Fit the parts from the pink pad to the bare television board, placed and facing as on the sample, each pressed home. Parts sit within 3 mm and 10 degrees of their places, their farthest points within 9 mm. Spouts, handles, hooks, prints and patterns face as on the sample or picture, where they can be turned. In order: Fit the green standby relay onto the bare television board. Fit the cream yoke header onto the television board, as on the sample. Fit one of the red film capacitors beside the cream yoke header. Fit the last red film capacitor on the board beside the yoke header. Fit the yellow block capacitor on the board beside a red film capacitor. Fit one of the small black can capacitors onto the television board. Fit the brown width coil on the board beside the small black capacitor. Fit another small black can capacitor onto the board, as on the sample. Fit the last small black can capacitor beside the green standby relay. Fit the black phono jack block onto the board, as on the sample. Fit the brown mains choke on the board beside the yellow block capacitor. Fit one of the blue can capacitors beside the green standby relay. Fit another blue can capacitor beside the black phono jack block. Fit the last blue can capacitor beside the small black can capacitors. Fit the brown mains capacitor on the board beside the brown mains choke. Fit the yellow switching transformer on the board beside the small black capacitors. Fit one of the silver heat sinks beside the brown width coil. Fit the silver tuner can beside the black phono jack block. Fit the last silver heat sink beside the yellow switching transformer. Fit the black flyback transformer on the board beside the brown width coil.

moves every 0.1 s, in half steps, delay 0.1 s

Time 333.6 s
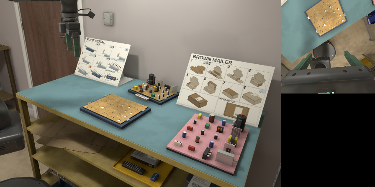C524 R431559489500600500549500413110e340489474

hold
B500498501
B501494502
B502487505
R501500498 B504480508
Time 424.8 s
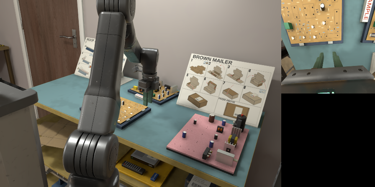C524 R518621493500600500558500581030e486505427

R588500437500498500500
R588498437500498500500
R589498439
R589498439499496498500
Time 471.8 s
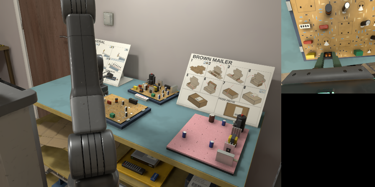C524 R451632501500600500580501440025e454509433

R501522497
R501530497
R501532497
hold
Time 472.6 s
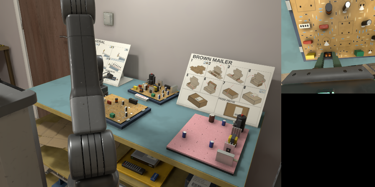C524 R451632501500600501580501440025e453510433

hold
R501506497
R501498497
R501496497
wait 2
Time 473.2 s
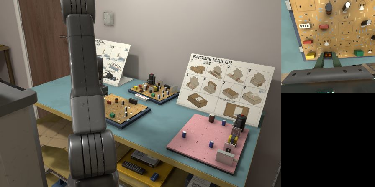C524 R451632501500600500580500440025e454510433

R501494497
R501490497
R501486497
R502488499
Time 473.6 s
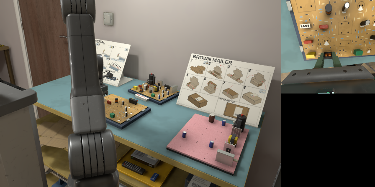C524 R451631500500600500580500440025e454509433

R502492499
hold
hold
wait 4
R499502498
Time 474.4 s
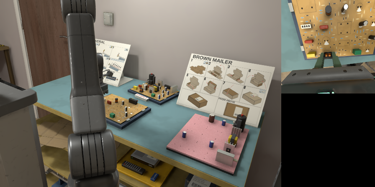C524 R451630500500600500580500440025e454508432

R499506498
R499510498
R499512498
R501514497
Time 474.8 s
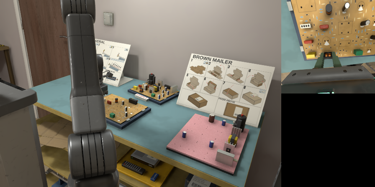C524 R451631501500600500580500440025e454509432

R501518497
R501522497
R501530497
R501532497
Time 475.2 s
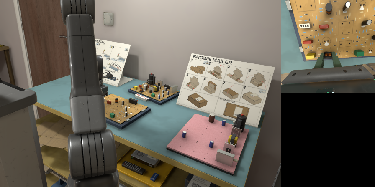C524 R451632501500600501580501440025e453510434

hold
R501526497
R501518497
R501516497
hold
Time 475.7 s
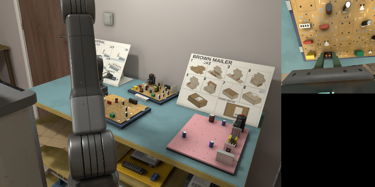C524 R451632501500600501580500440025e453510433

hold
R501506497
R501498497
hold
hold
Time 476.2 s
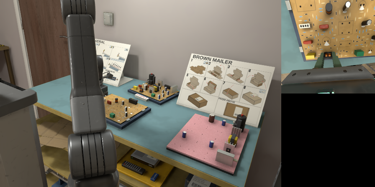C524 R451632501500600500580500440025e453510433

R501492497
R501488497
R501486497
R500488500
R500492500
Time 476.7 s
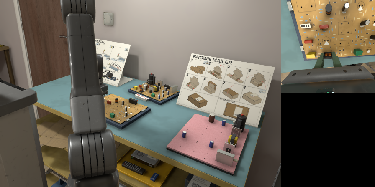C524 R451630500500600500580500440025e454509432

hold
R501498497
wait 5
R501502497
R502508499
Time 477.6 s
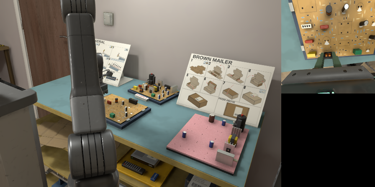C524 R451630501500600500580500440025e454509432

R502510499
R501512497
R501514497
R501516497
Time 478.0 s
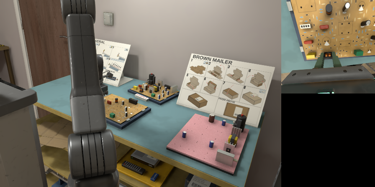C524 R451632501500600500580500440025e453510433

R501522497
R501530497
R501532497
hold
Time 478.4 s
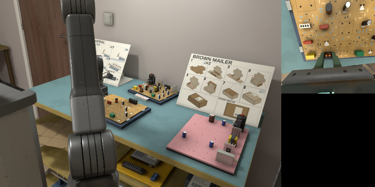C524 R451632501500600501580501440025e453510434

R501526497
R501518497
R501516497
hold
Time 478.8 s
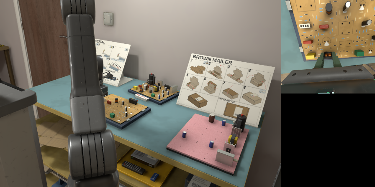C524 R451632501500600501580500440025e453510433

hold
R501508497
R501500497
R501498497
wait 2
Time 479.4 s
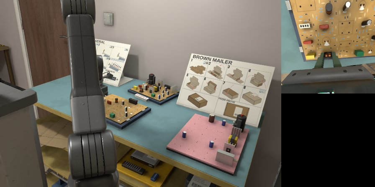C524 R451632501500600500580500440025e453510433

R501506497
R501516497
R501526497
R501534497
R501538497
